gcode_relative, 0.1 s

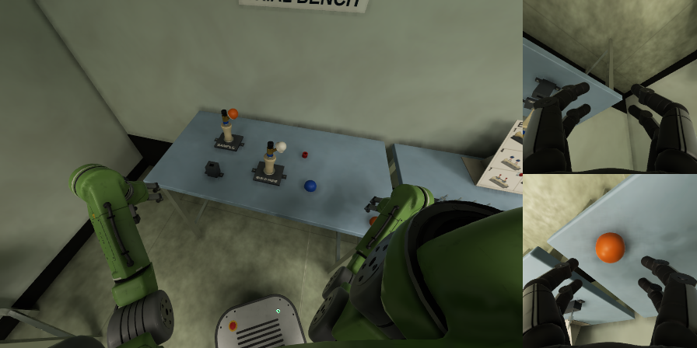R 310 -572 873, 18 -32 -93, 86 50 0, 90, tips 18 -53 147, 18 53 147, -18 53 147, -18 -53 146. L 534 275 1000, 42 7 -91, -17 99 0, 59, tips 18 38 147, 18 -37 147, -18 -38 147, -18 38 146. Base. Head -15 52. Camera 105 -20 1570, 60 -16 -79, -26 -97 0

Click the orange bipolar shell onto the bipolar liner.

T1 G91 G1 X0.1 Y0.4 Z-4.3 A0.0 B0.0 C-0.3 S89.1
T1 M100 (thumb) 0.0 1.0 0.0
T1 M100 (index) 0.0 -1.4 0.0
T1 M100 (middle) 0.0 -1.2 0.0
T1 M100 (ring) 0.0 1.2 0.0
